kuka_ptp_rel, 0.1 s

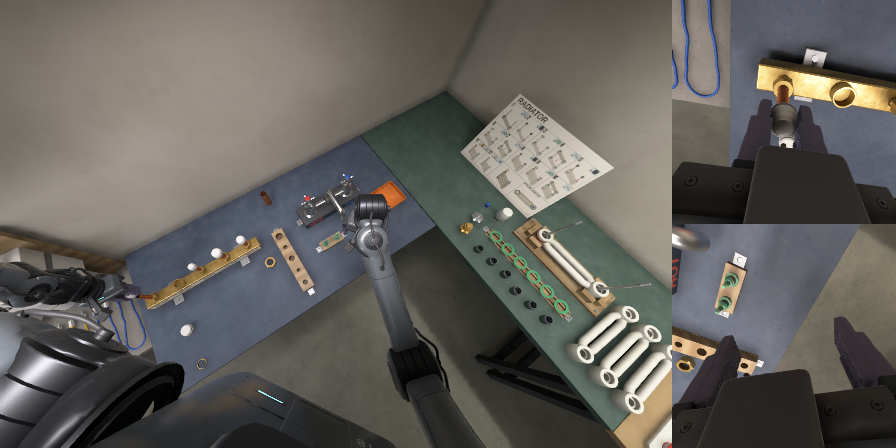R joints 19 -9 -37 84 17 -106 22, 462 33 231, 0 0 -100, 0 -100 0, 94. L joints -12 104 -85 96 7 7 146, 22 659 166, 0 0 -100, 81 -58 0, 25. Torso joints 637. Base. Head 22 69. Camera 212 21 945, 34 14 -93, 37 -93 0

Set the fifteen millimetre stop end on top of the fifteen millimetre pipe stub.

L: PTP_REL {A1 -0.03, A2 -0.23, A3 -0.09, A4 0.07, A5 0.10, A6 -0.28, A7 -0.06}
L: GRIP(0.0)
